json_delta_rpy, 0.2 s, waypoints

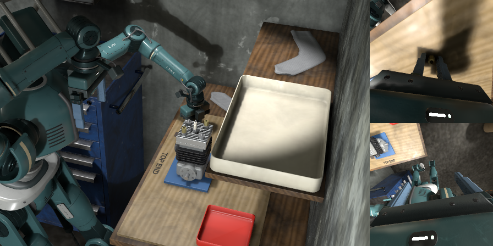R 311 -167 527, 0 0 -100, 0 -100 0, 110. L 414 476 25, 1 0 -100, 64 77 0, 28. Base. Camera 799 -1071 1240, -21 77 -60, 96 29 3

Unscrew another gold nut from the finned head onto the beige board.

{"right": {"position": {"x": 0.3, "y": 0.0, "z": 0.0}}, "left": {"position": {"x": 0.1, "y": -2.5, "z": 28.0}, "rotation": {"roll": 0.0, "pitch": 0.0, "yaw": -0.7}}, "base": {"forward": 0.0, "left": -0.1, "turn_left": 0.0}}
